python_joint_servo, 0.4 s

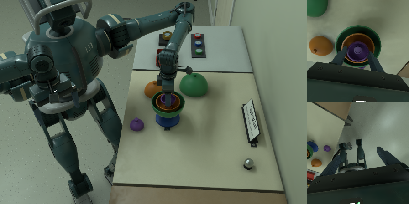R joints 135 46 -98 119 -50 97 -107, 314 -159 338, 0 0 -100, 0 -100 0, 110. L joints 115 78 -115 136 -88 86 -73, 312 290 132, 1 1 -100, 76 -65 0, 63. Torso joints 359. Base. Camera 1031 -317 1039, -57 42 -70, 61 80 -2
right.servo_j([2.362, 0.803, -1.703, 2.070, -0.881, 1.697, -1.867])
right.gripper.move(0.110)
left.servo_j([2.006, 1.356, -2.013, 2.368, -1.528, 1.497, -1.282])
left.gripper.move(0.063)
torso.move(0.359)
base.move(0.000, 0.000, 0.000)

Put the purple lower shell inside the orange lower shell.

left.servo_j([1.997, 1.356, -2.018, 2.368, -1.538, 1.489, -1.283])
left.gripper.move(0.057)
